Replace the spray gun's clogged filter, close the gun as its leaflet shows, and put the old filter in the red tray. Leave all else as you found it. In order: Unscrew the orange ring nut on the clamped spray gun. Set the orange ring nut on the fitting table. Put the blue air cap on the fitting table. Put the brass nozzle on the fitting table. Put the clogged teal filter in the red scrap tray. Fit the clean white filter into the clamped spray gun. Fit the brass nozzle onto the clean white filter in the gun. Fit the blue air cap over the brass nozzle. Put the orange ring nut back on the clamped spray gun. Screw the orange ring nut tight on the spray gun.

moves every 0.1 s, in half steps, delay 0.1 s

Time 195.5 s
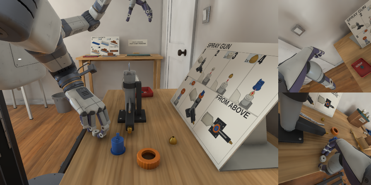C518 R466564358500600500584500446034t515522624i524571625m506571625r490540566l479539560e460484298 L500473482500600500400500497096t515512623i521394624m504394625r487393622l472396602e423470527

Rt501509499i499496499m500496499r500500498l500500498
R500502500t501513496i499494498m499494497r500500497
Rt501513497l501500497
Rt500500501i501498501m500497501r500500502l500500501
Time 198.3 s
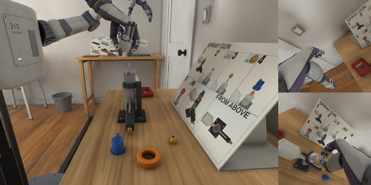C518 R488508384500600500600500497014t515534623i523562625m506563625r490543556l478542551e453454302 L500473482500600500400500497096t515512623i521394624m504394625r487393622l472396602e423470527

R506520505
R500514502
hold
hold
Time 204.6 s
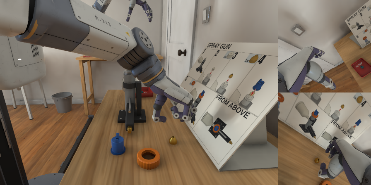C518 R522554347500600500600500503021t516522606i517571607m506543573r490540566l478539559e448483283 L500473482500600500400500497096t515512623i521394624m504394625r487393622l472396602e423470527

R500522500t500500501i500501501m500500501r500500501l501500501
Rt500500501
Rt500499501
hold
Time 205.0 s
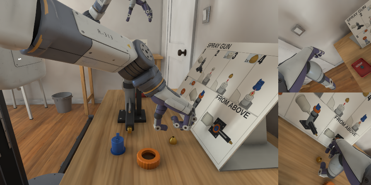C518 R523558347500600500600500503019t517523606i517570607m506543574r490540566l479539560e449485283 L500473482500600500400500497096t515512623i521394624m504394625r487393622l472396602e423470527

R500502500
R500512500
R498526500
R498536500
R500540500
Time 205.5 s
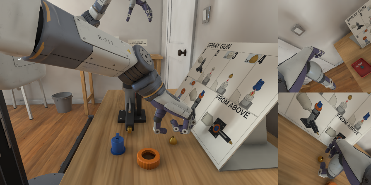C518 R522562347500600500600500503020t517523607i517571608m506543574r490540566l479539560e449487283 L500473482500600500400500497096t515512623i521394624m504394625r487393622l472396602e423470527

R500534498
R500524498
R500512500
hold
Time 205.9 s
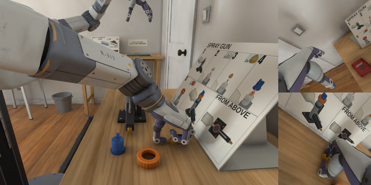C518 R522568347500600500600500503020t517523607i517571608m506543574r490540566l479539560e450490284 L500473482500600500400500497096t515512623i521394624m504394625r487393622l472396602e423470527

hold
R500502500
Rt501506499i501494500
Rt500507500i500498500
Rt500503499i500497499m500500499r500500498l500500499
Rt500504498i500496498m500500497r500500497l500500497
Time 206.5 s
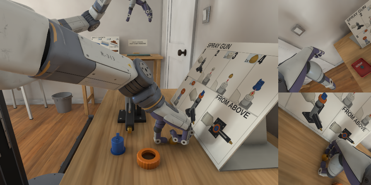C518 R522568347500600500600500503014t517527606i518568607m506543574r490540566l479539560e450491284 L500473482500600500400500497096t515512623i521394624m504394625r487393622l472396602e423470527

Rt501503498i501495498
Rm500500497r500500497l501500497
Rt500503500i500497500m500500497r500500497l501500497
Rm500500497
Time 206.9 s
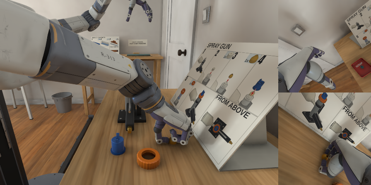C518 R522569347500600500600500503009t518530605i518564606m506543571r490540563l479539557e450491284 L500473482500600500400500497096t515512623i521394624m504394625r487393622l472396602e423470527

Rt500504500i500496500m500500497r500500497l500500498
R500496500t501505499i501495499m500500497r500500497l500500498
R500490500m500500497l500500498
R500478500t501506498i501495498m500500497r500501497l500501498
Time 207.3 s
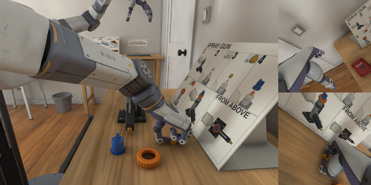C518 R522569347500600500600500503007t517531606i518564607m506543568r490540560l479539555e450491284 L500473482500600500400500497096t515512623i521394624m504394625r487393622l472396602e423470527

R500464500m500500497l500501498e496478496
R498444504i501494498m500501498e494468495
R493426509m500501498r499501499l500501499e492462495
R484412521
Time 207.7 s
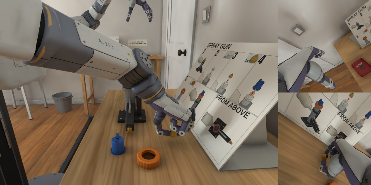C518 R522561347500600500600500503007t518532606i518563607m506544564r491541557l479540552e449487283 L500473482500600500400500497096t515512623i521394624m504394625r487393622l472396602e423470527

R473406534
R464408547r500501499
R458414554e503454512
R455418558e508452519
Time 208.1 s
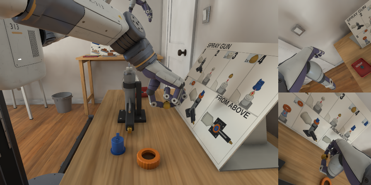C518 R518544352500600500600500503007t518532606i518563607m506544563r490542557l478541551e448478283 L500473482500600500400500497096t515512623i521394624m504394625r487393622l472396602e423470527

R453422560e510454525
R451426564e513456529
R450430567e515454537
R448436571e518454545
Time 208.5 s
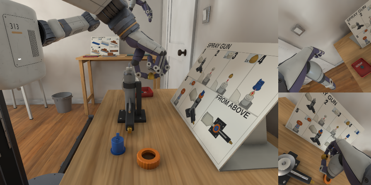C518 R506525367500600500600500503007t518532606i518563607m506544563r490542556l478541551e450468288 L500473482500600500400500497096t515512623i521394624m504394625r487393622l472396602e423470527

R446444571e516454547
R449460565
R457476556
R471502537
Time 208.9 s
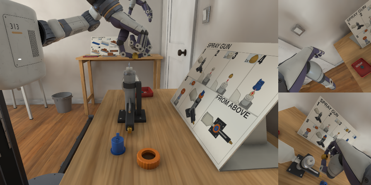C518 R495513381500600500600500503007t518532606i518563607m506544563r490542556l478541551e454459298 L500473482500600500400500497096t515512623i521394624m504394625r487393622l472396602e423470527

R487520517
R496518504
hold
hold
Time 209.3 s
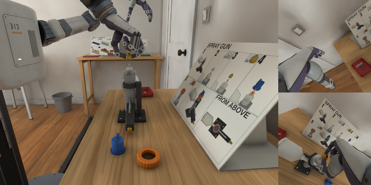C518 R491514386500600500600500503007t518532606i518563607m506544563r490542556l478541551e456458303 L500473482500600500400500497096t515512623i521394624m504394625r487393622l472396602e423470527

hold
R502510500
R502520500
R502522500
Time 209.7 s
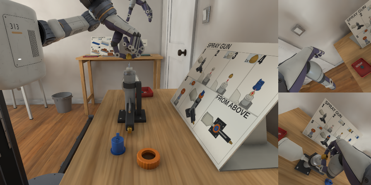C518 R491515386500600500600500503007t518532606i518563607m506544563r490542556l478541551e456459303 L500473482500600500400500497096t515512623i521394624m504394625r487393622l472396602e423470527

R500520502
R500520502
R500522500
R500514500
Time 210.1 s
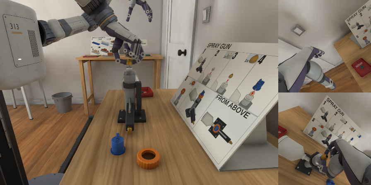C518 R491520387500600500600500503007t517532606i518563607m506544563r490542556l478541551e457461303 L500473482500600500400500497096t515512623i521394624m504394625r487393622l472396602e423470527

R500506500
hold
hold
Rt500503499i500497499
Rt500500501i500499500
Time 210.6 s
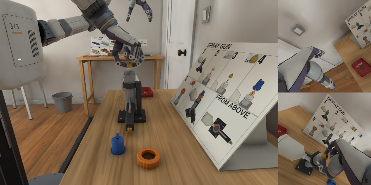C518 R491522387500600500600500503007t517532606i518563607m506544563r490542556l478541551e458462303 L500473482500600500400500497096t515512623i521394624m504394625r487393622l472396602e423470527

Rt500498500i500502500
Rt500495501i500504500
Rt500493501i500506500m500499503r500499502l500499502
Rt500494501i499505500m500500506r500497503l501497503
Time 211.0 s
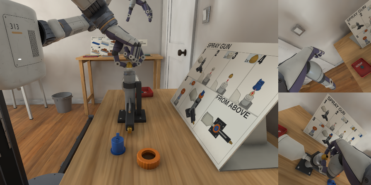C518 R491522387500600500600500503009t517530607i518564607m506544563r490542556l478541551e458462303 L500473482500600500400500497096t515512623i521394624m504394625r487393622l472396602e423470527

Rt500497499m500498507r500499506l500498505
Ri499501500m500499507r500499504l500499503
R500494500m500500505r500500503l500500502
R500484500m500501504r500500502l501500502e494486499
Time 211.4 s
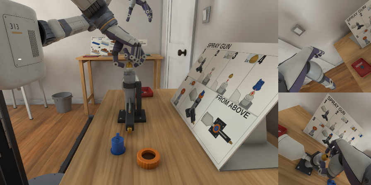C518 R491522387500600500600500503017t517524607i517570607m506543570r490540561l478539556e458462303 L500473482500600500400500497096t515512623i521394624m504394625r487393622l472396602e423470527

R500476500r500500502e492482499
R500474500r500500502
R500480500r500500502l500500502
Rr500500502
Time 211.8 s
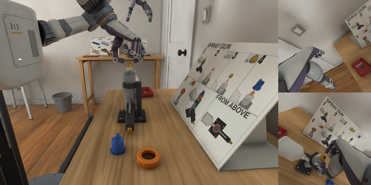C518 R491518387500600500600500503018t517524606i517570607m506544574r490540564l479539557e457459303 L500473482500600500400500497096t515512623i521394624m504394625r487393622l472396602e423470527

Rr500500502
Rl500500501
hold
Rt500500501i500501502m500500501
Rt500494509i500508511m499501512
Rt502482517i502522517m498510532
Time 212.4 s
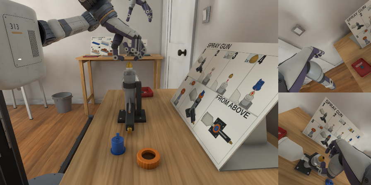C518 R491516386500600500600500503018t517524606i517570608m506544574r490540566l478539560e456459303 L500473482500600500400500497096t515512623i521394624m504394625r487393622l472396602e423470527

Rt499470516i502531514m499539547
Rt500471508i505526505m501559538
Rt498480501i506513500m502546520
Rt498491499i505504499m502527503
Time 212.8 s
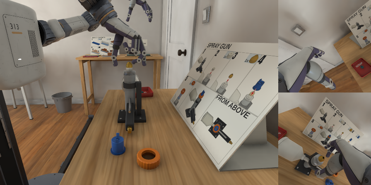C518 R491516386500600500600500503077t517497624i519602625m504576622r490540566l478539560e456459303 L500473482500600500400500497096t515512623i521394624m504394625r487393622l472396602e423470527

Rm500512499
hold
R500492498t499513501i500488501m500488500
R499480492i500488501m500487500
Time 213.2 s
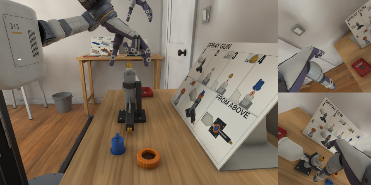C518 R491516386500600500600500503096t516488623i524606624m506604625r490540566l478539560e456459303 L500473482500600500400500497096t515512623i521394624m504394625r487393622l472396602e423470527

R498476476t500514501i500487500m500488500
R494482452t500512500i500490500m500488500
R490498429t500513500i500488500m500488500
R488516411t500512500i500488500m500488500e447524418
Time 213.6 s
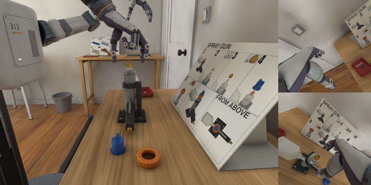C518 R491512382500600500600500503072t515504625i524590625m506590625r490540566l478539560e453459298 L500473482500600500400500497096t515512623i521394624m504394625r487393622l472396602e423470527

R486530405t500503500i500499500m500499500e441534417
R486538409t500507500i500498500m500498500r500500498l501501499e437540419
R487548415t500502500i500497500m500497500r499500500l501500500
R489554419i500496500m500497500
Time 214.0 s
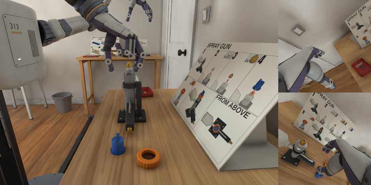C518 R488518362500600500600500503054t515514625i524583626m506582625r490540566l479539559e441466280 L500473482500600500400500497096t515512623i521394624m504394625r487393622l472396602e423470527

R489562423i500496500m500497500r500500501
R490568429500500500500t500504500i500499500
R491574443t500500499m500499500
R494578458t500500499
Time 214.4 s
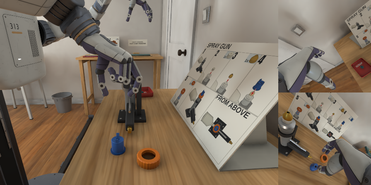C518 R486531345500600500600500503046t515516625i524578626m506578625r490540566l479539560e427477268 L500473482500600500400500497096t515512623i521394624m504394625r487393622l472396602e423470527

R498570476t500498500e483524489
R499554490
R500532498
Ri500499500
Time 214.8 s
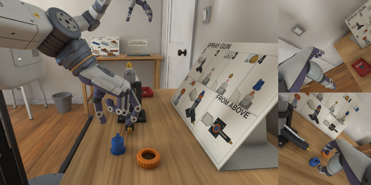C518 R485545339500600500600500503047t515516624i524578626m506577625r490540566l479539560e423483265 L500473482500600500400500497096t515512623i521394624m504394625r487393622l472396602e423470527

R500502502
hold
R500500500
R500510500
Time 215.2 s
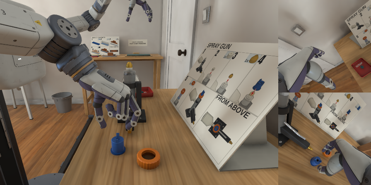C518 R485547339500600500600500503046t515516624i524577626m506577625r490540566l479539560e423484265 L500473482500600500400500497096t515512623i521394624m504394625r487393622l472396602e423470527

R500526500
R500544502
R500556500
R500554500
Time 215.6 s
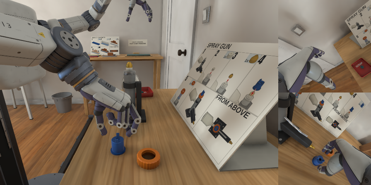C518 R485554340500600500600500503046t515516624i524577626m506577625r490540566l479539560e424486265 L500473482500600500400500497096t515512623i521394624m504394625r487393622l472396602e423470527

R500540500
R500524500
hold
hold
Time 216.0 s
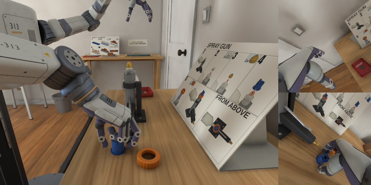C518 R485561339500600500600500503046t515516624i524577626m506577625r490540566l479539560e426489266 L500473482500600500400500497096t515512623i521394624m504394625r487393622l472396602e423470527

hold
Rt500512500i500488500m500488500
hold
Rt500512500i500492500m500489500
Rt500504500i500496500
